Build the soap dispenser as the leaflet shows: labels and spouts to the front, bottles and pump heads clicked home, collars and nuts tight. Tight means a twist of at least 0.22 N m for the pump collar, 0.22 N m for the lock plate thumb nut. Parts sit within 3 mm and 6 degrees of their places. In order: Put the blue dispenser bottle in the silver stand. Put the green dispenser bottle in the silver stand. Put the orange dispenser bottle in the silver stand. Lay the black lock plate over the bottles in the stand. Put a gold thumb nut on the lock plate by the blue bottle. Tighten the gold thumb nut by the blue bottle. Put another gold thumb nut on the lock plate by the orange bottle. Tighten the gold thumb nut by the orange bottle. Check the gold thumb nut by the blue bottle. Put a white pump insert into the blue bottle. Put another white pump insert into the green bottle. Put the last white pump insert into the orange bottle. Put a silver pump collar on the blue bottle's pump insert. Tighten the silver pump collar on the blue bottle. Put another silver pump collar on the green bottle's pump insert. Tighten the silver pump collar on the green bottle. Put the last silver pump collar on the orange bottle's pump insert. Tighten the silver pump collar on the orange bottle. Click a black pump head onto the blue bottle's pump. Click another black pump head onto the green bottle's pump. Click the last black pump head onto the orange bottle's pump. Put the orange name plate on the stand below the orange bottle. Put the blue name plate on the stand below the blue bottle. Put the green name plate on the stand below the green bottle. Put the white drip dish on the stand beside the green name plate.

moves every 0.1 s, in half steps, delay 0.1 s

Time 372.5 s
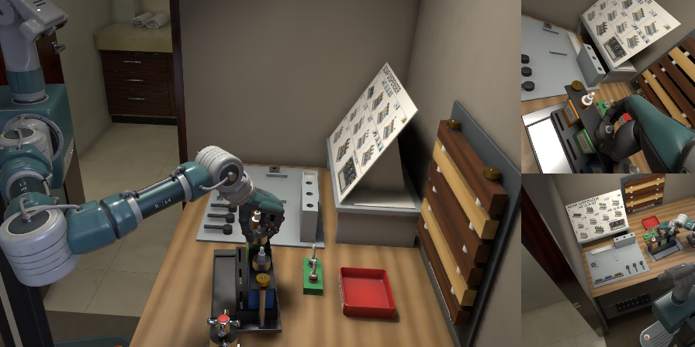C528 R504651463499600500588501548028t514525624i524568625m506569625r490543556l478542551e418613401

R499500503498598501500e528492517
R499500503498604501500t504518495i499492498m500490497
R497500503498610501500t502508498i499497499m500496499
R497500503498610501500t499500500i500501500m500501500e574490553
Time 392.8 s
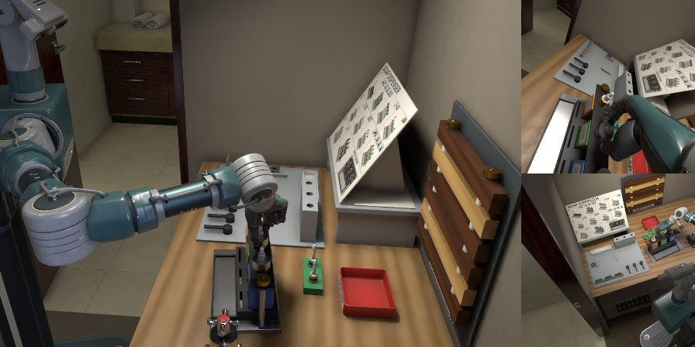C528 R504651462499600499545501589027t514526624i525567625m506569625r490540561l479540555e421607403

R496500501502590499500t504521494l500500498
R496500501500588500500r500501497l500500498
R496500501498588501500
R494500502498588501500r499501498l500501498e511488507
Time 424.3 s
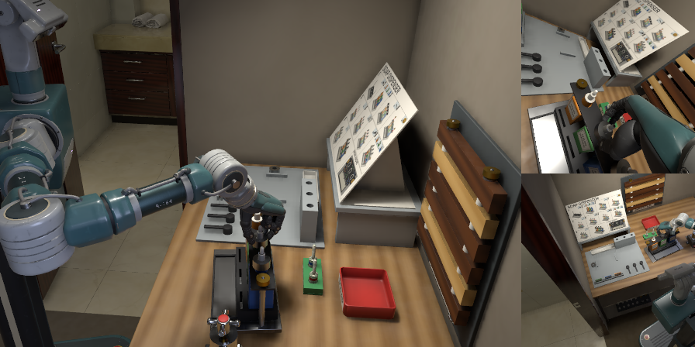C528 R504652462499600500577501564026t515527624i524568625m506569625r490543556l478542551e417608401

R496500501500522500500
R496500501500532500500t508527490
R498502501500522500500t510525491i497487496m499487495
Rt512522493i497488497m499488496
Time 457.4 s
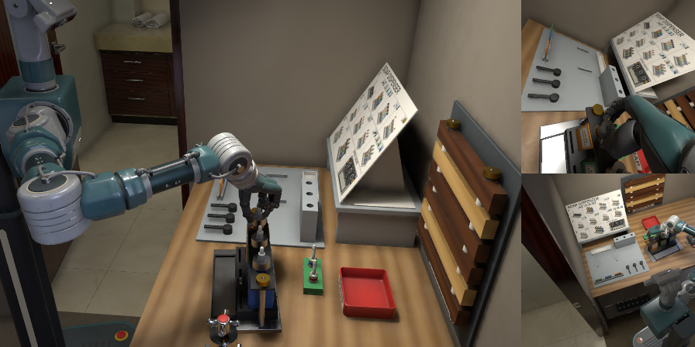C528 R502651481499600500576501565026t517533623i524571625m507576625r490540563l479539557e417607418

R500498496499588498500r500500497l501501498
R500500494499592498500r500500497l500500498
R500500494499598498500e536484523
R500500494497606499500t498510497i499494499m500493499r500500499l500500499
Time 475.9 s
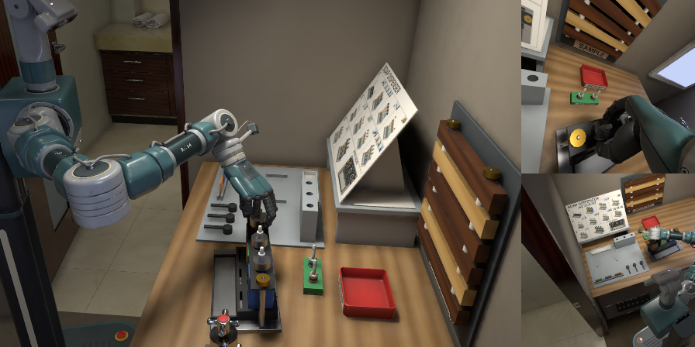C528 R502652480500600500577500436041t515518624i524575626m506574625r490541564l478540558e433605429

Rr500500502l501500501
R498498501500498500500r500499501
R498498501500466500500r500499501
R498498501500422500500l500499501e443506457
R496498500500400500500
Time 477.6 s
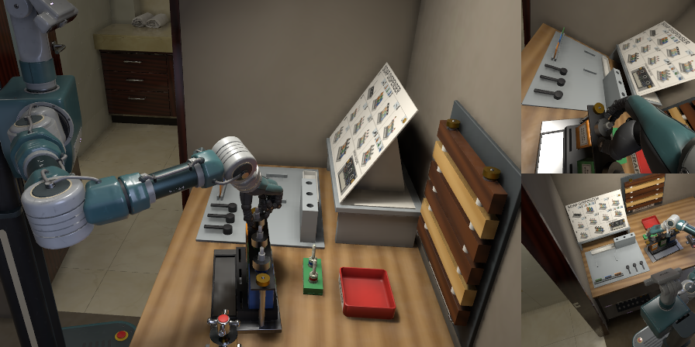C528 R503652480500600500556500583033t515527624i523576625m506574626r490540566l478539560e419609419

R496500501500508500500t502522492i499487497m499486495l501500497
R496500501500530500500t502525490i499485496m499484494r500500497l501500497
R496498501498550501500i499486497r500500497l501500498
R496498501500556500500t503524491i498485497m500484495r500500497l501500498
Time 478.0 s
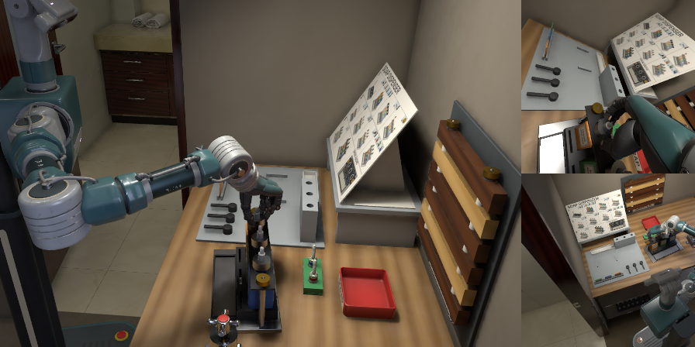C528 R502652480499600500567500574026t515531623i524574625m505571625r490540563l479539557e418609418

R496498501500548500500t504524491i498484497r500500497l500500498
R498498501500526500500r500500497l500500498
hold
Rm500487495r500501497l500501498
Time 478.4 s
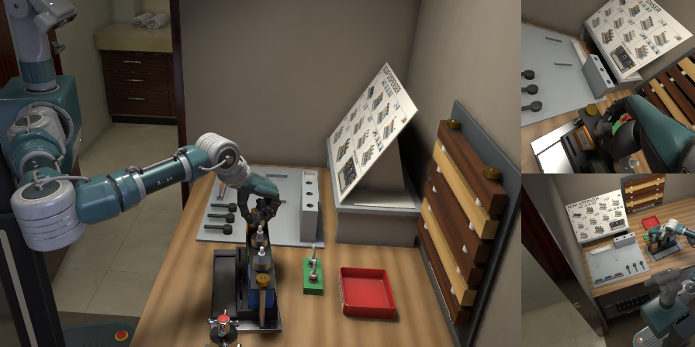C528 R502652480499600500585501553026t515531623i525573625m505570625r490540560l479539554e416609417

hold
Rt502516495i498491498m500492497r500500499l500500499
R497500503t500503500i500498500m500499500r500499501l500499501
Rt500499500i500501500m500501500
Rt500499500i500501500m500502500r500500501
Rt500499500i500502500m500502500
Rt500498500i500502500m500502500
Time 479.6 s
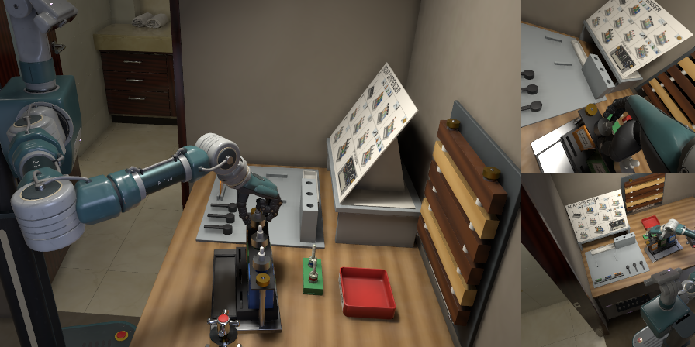C528 R502652480499600500585501553038t515524624i525578625m505576625r491540559l479539554e416609417

Rt500495501i499496500r500501504l500500503
Rr499501504l500500503
hold
Rr500500502
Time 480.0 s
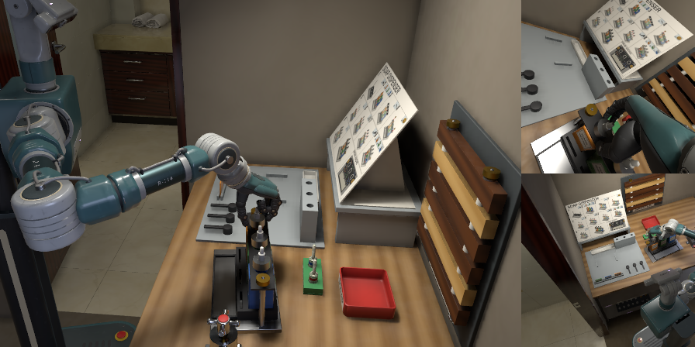C528 R502652480499600500585501553041t515519624i524575626m506575625r490540564l478539557e416609417

Rl500500501
R496498501500488500500
R496498501500454500500
R498500501500426500500
R500500500500416500500
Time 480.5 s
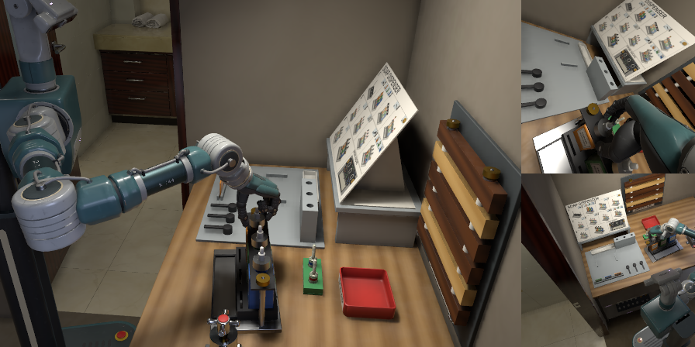C528 R502652480499600500576501565041t515519625i524576626m506575625r490540565l478539559e417609418

R498500501499414498500e544498526
R496498501499414498500
R496496501500414500500t500505500i500499500m501500500r500500501l501500501
R496498501500414500500t500506500
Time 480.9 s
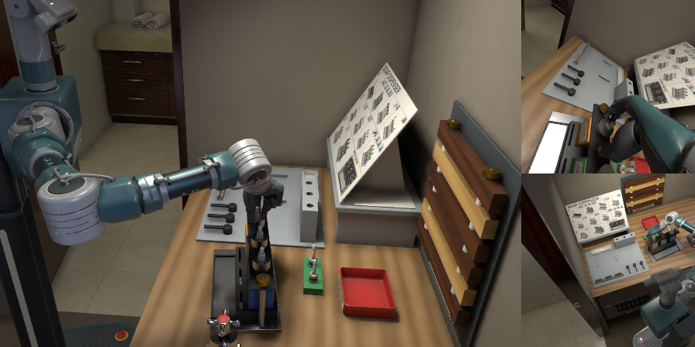C528 R503652480499600500523501597042t515519625i524576626m506575625r490540565l478539559e426609423

R498498501499428498500e556498545
R498500501499460498500t500505500
R496498501t500504499i500497500m499497500
Rt501514496i499491498m499492498r500500498l500500498
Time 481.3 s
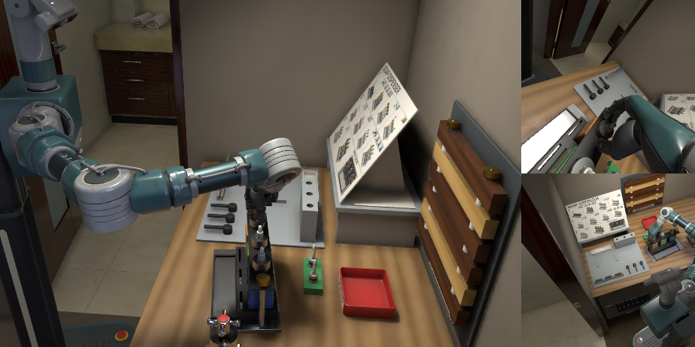C528 R503652480500600500473500596034t515526625i524575626m507576625r490540566l479539560e436609431

Rt502523492i498486497m499487496r500500497
Rt501518495i499490498m500489497l501500497
R499500503500510500500t501517495i499491498m500488497r500500497
R498500501500530500500r500500497l501500497
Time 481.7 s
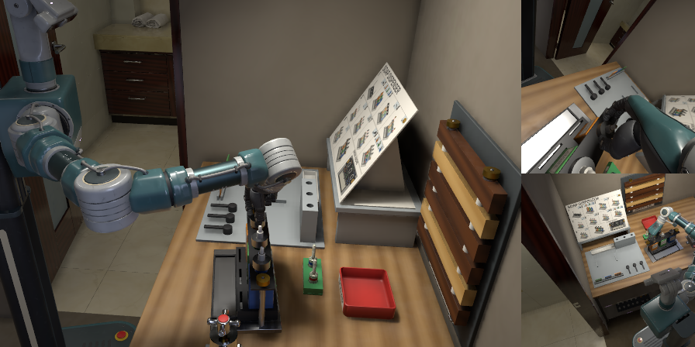C528 R503652479500600500474500596026t516530623i523570625m506574625r490540563l479539557e436609431

R496500500500548500500
R496500501500556500500t502520493i499490498m500487496r500500497l500500498
R498500501500548500500t503523491i498489497m500485495l500500498e467494476
R498500501500526500500t503525490i498487497m500484495r499501497l500500498
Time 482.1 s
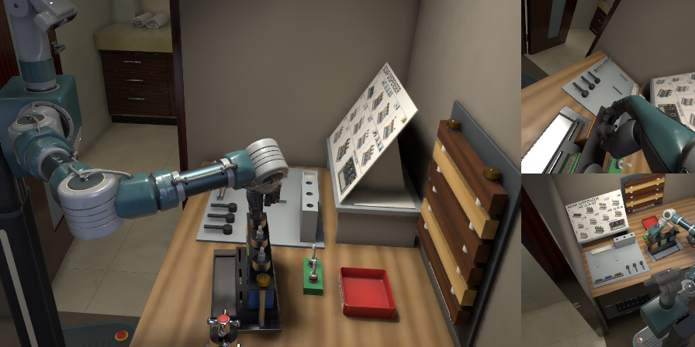C528 R502652480499600500508500600026t515531623i524569625m506574625r491540560l479539554e428609424

Rl500501498
R500500500500502500500
Rr500501499l500501499
Rt502515495i499492498m500490497
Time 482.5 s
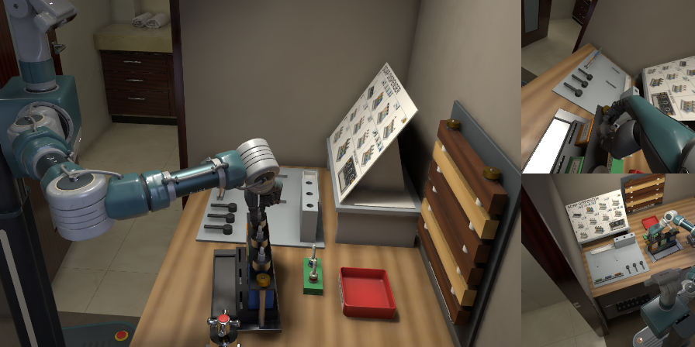C528 R502652480499600500515500599025t515531623i524569625m506574625r490541557l479540552e427609424

Rt500502500i500499500m500498500r500500501
Rt500499500i500501500m500501500r500499501l500499501
Rt500499500i500501500m500501500
Rt500499500i499502500m500502500
Rt500498500i499502500m500502500
Rt500496500i499504500m500503500
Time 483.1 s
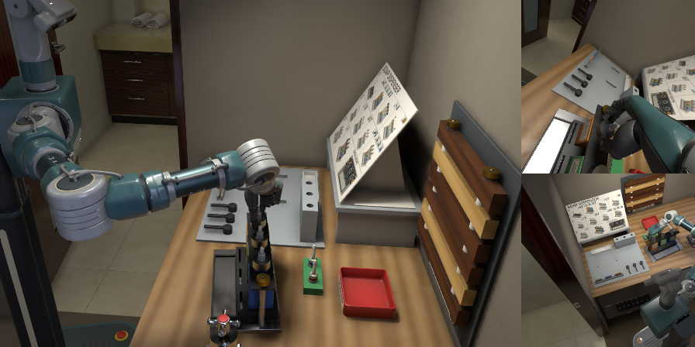C528 R502652480499600500515500599031t515529624i524573625m506577626r490540558l478540553e427609424

Rt500496500
Rt500498500m500501500
Rm500498500
Ri500499500m500497500
Rm500496500
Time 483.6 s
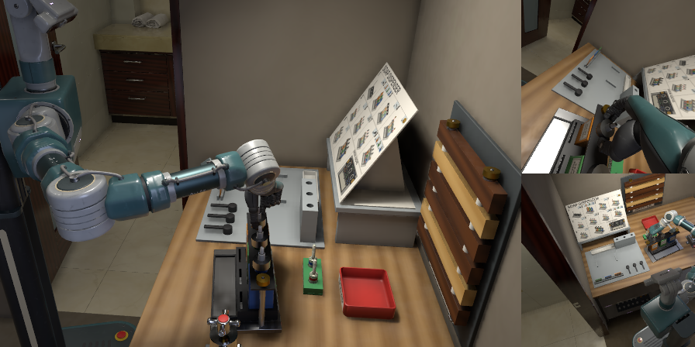C528 R503652480499600500515500599037t515525624i524576625m506578626r490540558l478540553e427609424

hold
Ri500498500
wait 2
R498498501500504500500t500501501i500496500r500500508l501500507
R498498501500516500500i500495500
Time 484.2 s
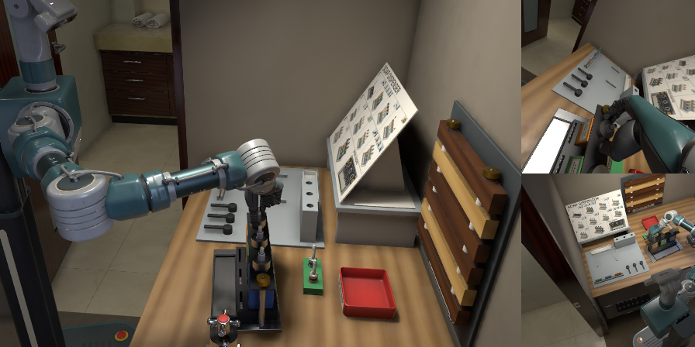C528 R503652480499600500516500599034t515525624i524573625m506576626r490540560l478539554e427609424

R496498501500520500500t500502501i500500499
R496498501500512500500t500503499i499497499m500496499l500500501
Rt501513496i499492498m500491497r500500498l500500498
Rt502523492i498486498m499486496r500500497
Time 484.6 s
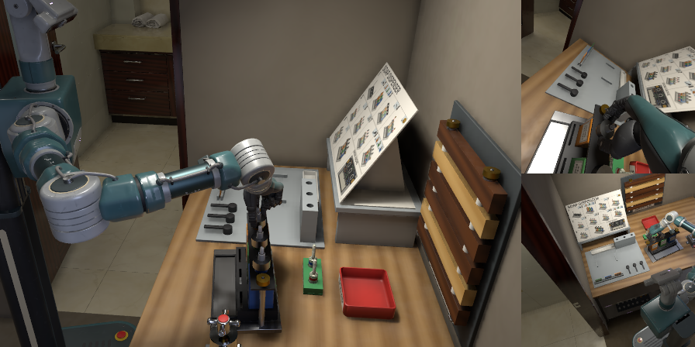C528 R502652480499600500525500597031t515528624i524573625m506575626r490540566l479539559e425609423

Rt503526490i498485496m499485495l501500497
Rt502526490i498484496m499484495r500500497
R498498501499508498500r500500497l501501498
R498498501499526498500l500500498
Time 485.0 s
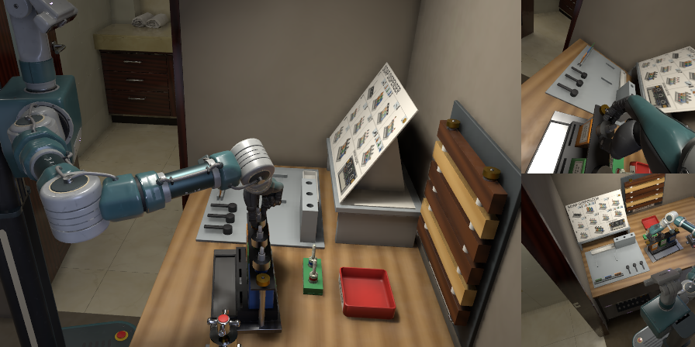C528 R502652480499600500527500596026t516530623i524570625m505573625r490540562l479540556e425609422

R497500499500542500500r500500497l500500498
R497500499500548500500
R499500498500550500500r500501497l500501498
R499500498500550500500
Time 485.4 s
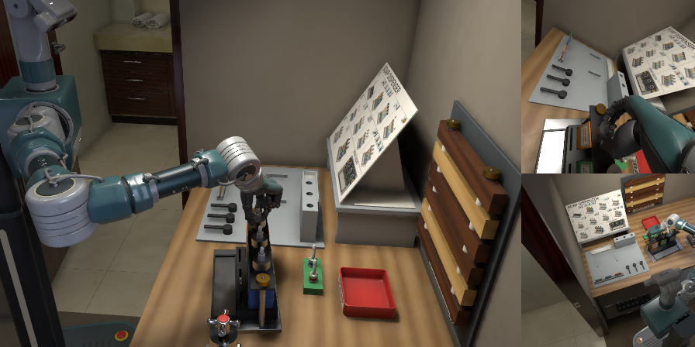C528 R502652480499600500553500585026t516531623i524570625m505573625r490540559l479540554e421609420

R499500498499542498500
R499498498499524498500r499501498l500501498
hold
hold
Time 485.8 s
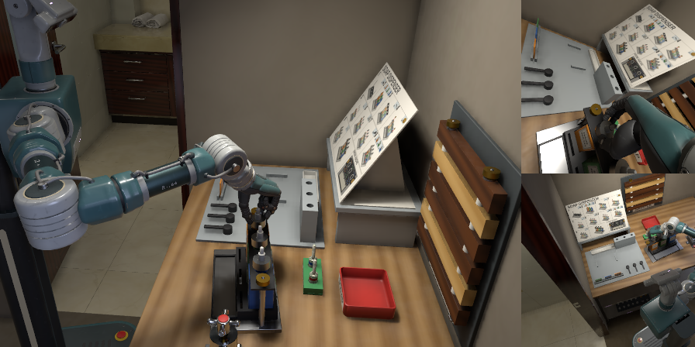C528 R502652480500600501572500570026t516531623i524570625m505572625r490542556l478541551e417609418

Rt501522492i498487497m500487496r500501500
Rt500509498i499495499m500495499
R499500496498500501500t500499500i500501500m500501500r500500501
Rt500499500m500501500r500499500
R499500498t499498500i500501500m500501500
Rt499498500i499501500m500501500
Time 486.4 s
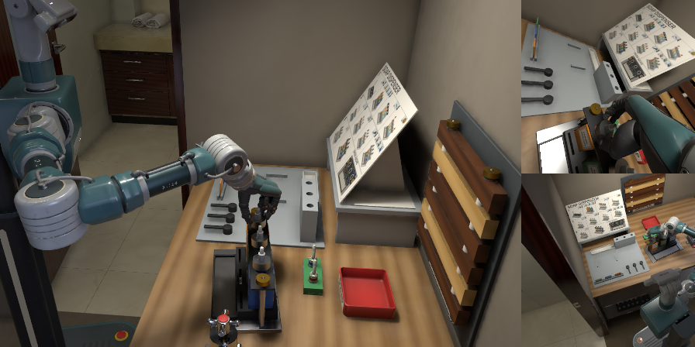C528 R502652480499600500572500570030t517529624i525573625m506575626r490542557l478541551e417609418

Rt499496500i499502500m500503500
Ri499502500m500504500l500500501
Rm500502500
Rm500499500
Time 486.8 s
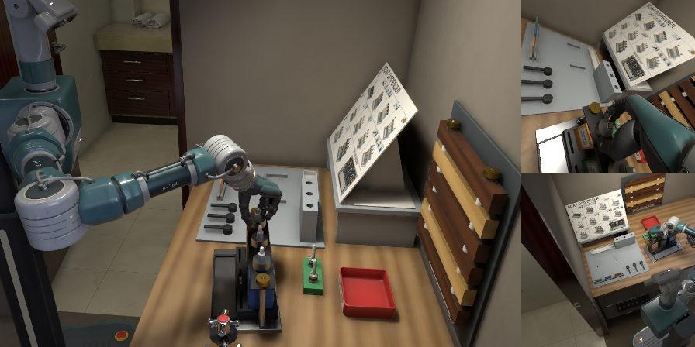C528 R503652479499600500572501570036t516526624i524576625m506578626r490541556l478541551e417609418

Ri500500499m500497499
Rm500496499
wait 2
Ri500499500m500499500
Ri500498501
R496498501500502500500t499498501i500500501m501501501r500499507l501498506
R496498501500514500500t499501501i500495501r500499510l501498508
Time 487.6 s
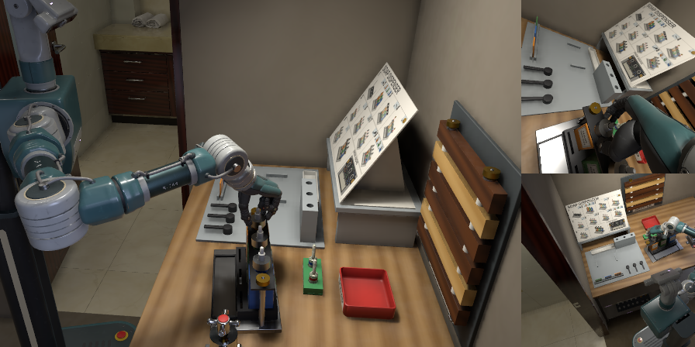C528 R502652480499600500572501569036t516524624i524576625m506575625r490541558l478541553e417609418

R496498501500530500500
R497498503500526500500t500504500i499500500
R498500501t501504499i499497499m500496499r500500501
R497500499499502498500t501514496i499492498m500491497r500500497l500500498
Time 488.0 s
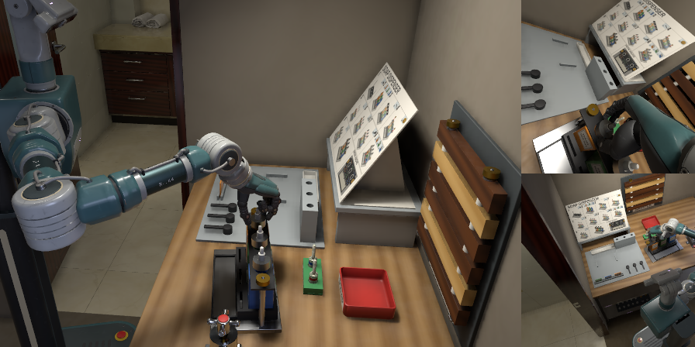C528 R502652480499600500582501558033t515527624i524575626m507576626r490540566l479539560e416609418

Rt502523492i499486497m499486496l501500497
Rt502526490i498484496m499485495r500500497
R498498501500502500500t503525490i498483496m499485495r500500497l501501497
R498498501500516500500r500500497
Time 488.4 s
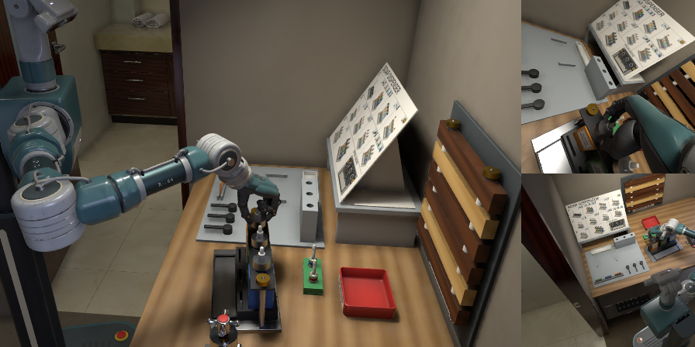C528 R502652480500600500582500557027t515531623i525573625m505572625r490540563l479539557e416609417

R496498501500534500500t502523491m500487496r500500497l500500498
R496498501500546500500t502520493i497485497m501489497r500500497l500500498
R498498501500548500500t502517494i497487497m501490497l500500498e503490503
R498498501500548500500t502520493i497485497m501488497r500501497l500501498
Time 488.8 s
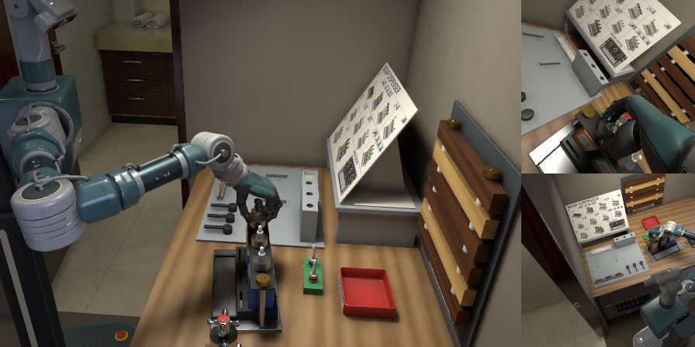C528 R502652480500600500595500530027t515531623i525573625m506572625r490540559l479540553e416608418

R498498501500548500500t502517495i498488497m500491498l500501498
R498500501498534501500t502520493i497486497m500490497
Rt503523491i497485496m499489496r500501499l500501499
Rt505527490i497484496m499487496l500501499
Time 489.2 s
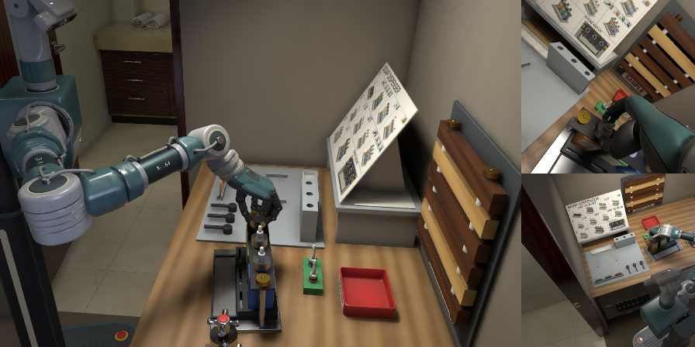C528 R503652480500600500600500507027t513530623i525571625m507571625r490541557l478541552e418607419

R497500499500500500500r499502499
Rt505523492i497487497m500490497
Rt502510497i499494499m500496499r499500500
Rt500499500i500501500m500501500r501499501
Rt500499500i500501500m500501500
R497500499t500498500i500502500m500502500
Rt500498500i499502500m500502500
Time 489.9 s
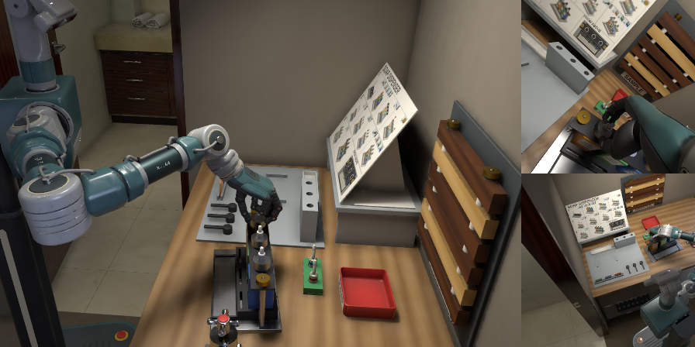C528 R503652480500600500600500507030t514528624i525573626m506572625r491542557l478542551e419607419

Rt499496500i499503500m500504500
Ri499503500m500502500
Rt500498500i500502500m500499500
Rt501496500i500499500m500499500r499499502l500499501
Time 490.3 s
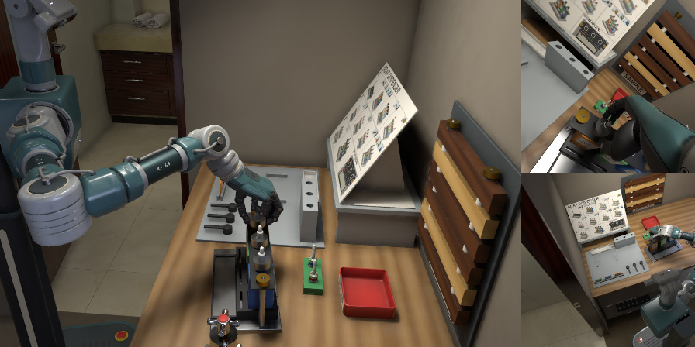C528 R502652480500600500600500507037t513525624i524577626m506576625r491541557l478542551e418607419

Rt501495501i500497500r499499506l501498505
Rt501495501l500498504
Ri499499500l501498506
Rt501499500r500500502
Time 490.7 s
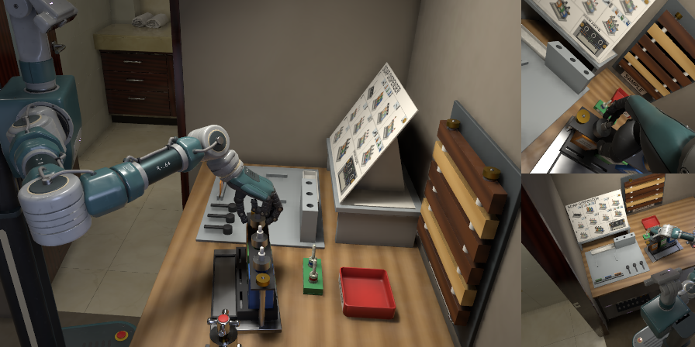C528 R502652480500600500600500507040t514520624i524575626m506575625r490540562l478540555e419607419

Rr500500502
Rr500500502
R498498501500498500500
R498498501500470500500
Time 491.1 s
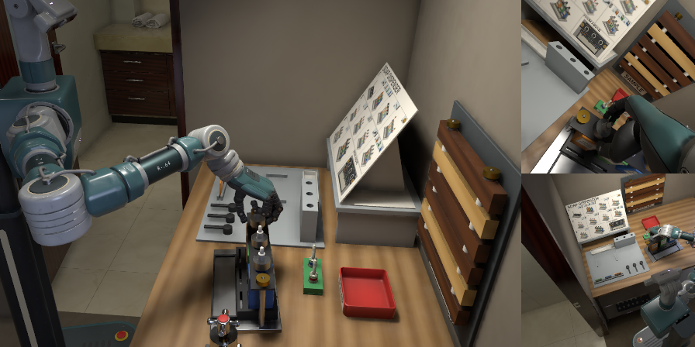C528 R502652480500600500600500507041t515519624i524575626m506575625r490540565l479539558e419607419

R496498501500434500500
R496498500500416500500
R498498501500414500500
R499500503499414498500
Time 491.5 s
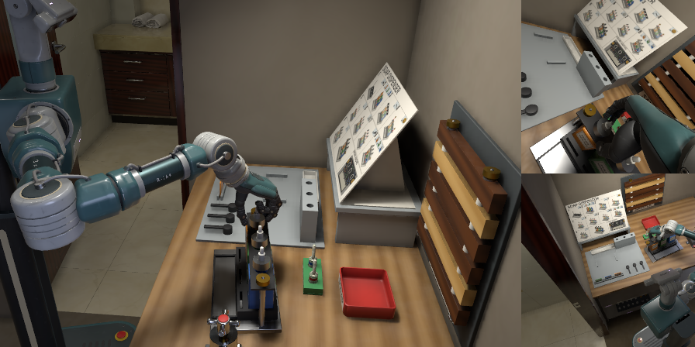C528 R502652480499600500585501552041t515519624i524577626m506575625r490540565l479539558e416609417

R499498503501410497500i500498499
R498498501500404500500e544496526
R498498501500398500500t500505500i500499500r500500501l500500501
R497498503500392500500i500500501
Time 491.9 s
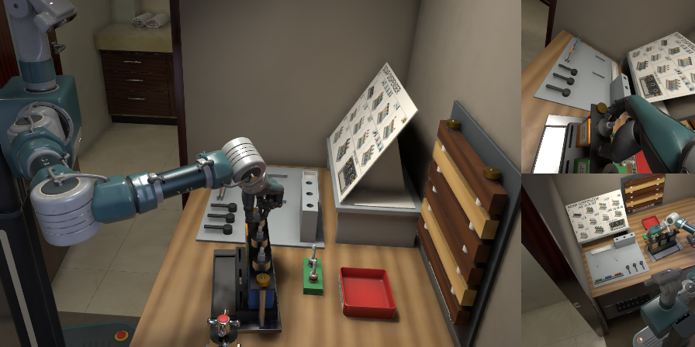C528 R503652480499600499533501594042t515519624i524576625m506575625r490540565l479539559e422609421

R496500501502410499500t500505500i500501500r500500501
R496498501502452499500t500504500
Rt500504500
Rt500505499i500495500m500497500
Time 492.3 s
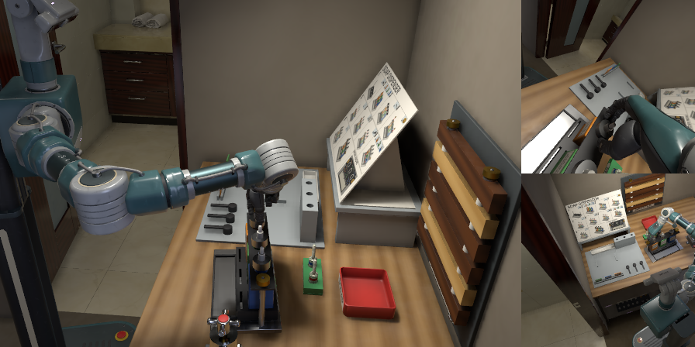C528 R503652480499600501482499598035t515526624i524577625m506575625r490540566l479539559e434609429

Rt501514496i499490499m500492498r500500497l500501498
R499500503t502523492i499485498m500486496l501500497
R499500503497512499500i499489498r500500497l501500497
R498500501497532499500t502520493m500487496r500500497l501501497e476494481
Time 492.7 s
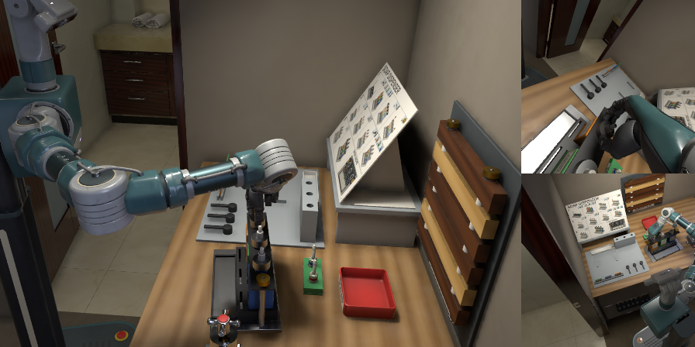C528 R503652480499600500485500599027t515530623i524571625m506574625r490540563l479539557e434609429

R496500500500550500500t503520493i499490498m499486496l501501498
R496500501502556499500t504523491i498489497m499484495r500500497l500500498
R498500501500546500500t506526490i498488497m499482494r500500497l500500498
R500500500500524500500t508526490l500500498
